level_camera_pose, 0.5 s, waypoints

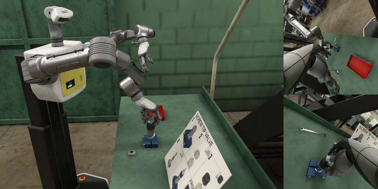R 30 648 1114, 0 100 0, 94 0 -33, 44, tips 14 21 134, 26 81 135, 6 80 136, -11 46 61. L 34 448 1468, 45 89 -3, 31 -12 94, 104, tips 9 10 133, 26 -112 135, 6 -113 135, -11 -44 71. Base. Camera 784, -1 40 92, 100 2 0
R508662529500600500594500467044t500500500i500500500m500500500r500500500 L508612617545589497531488594104t500500500i500500500m500500500r500500500 B500500500

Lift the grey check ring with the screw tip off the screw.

R507667529500600500594500467046t500498500i500501500m500501500r500497510 L509612617546589497531487594104i499500500
